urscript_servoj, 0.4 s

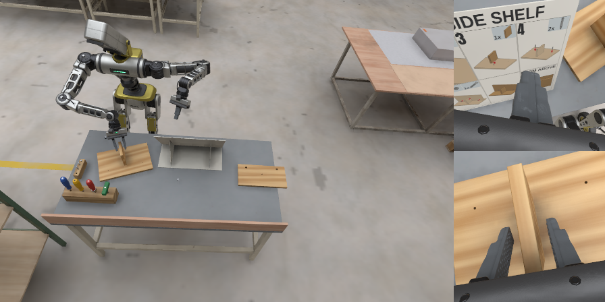R joints 71 13 -91 96 -141 70 66, 492 61 107, 54 24 -81, 41 -91 0, 41. L joints 86 106 -68 124 -79 69 0, 366 396 309, 54 -20 -82, -34 -94 0, 0. Torso joints 421. Base. Camera 1439 658 1437, -61 4 -79, -6 99 10
servoj([1.2437, 0.2349, -1.5908, 1.6765, -2.4654, 1.2164, 1.1556]) # right
rq_move(161) # right
servoj([1.4962, 1.8547, -1.1871, 2.1728, -1.3713, 1.2028, -0.0018]) # left
rq_move(255) # left
set_torso([0.421])
set_base([0.000, 0.000, 0.0000])

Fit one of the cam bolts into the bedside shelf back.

servoj([1.2563, 0.2461, -1.5793, 1.7106, -2.4441, 1.2457, 1.1574]) # right
servoj([1.4957, 1.8568, -1.1895, 2.1747, -1.3722, 1.1988, -0.0024]) # left
set_base([0.000, 0.000, 0.0001])
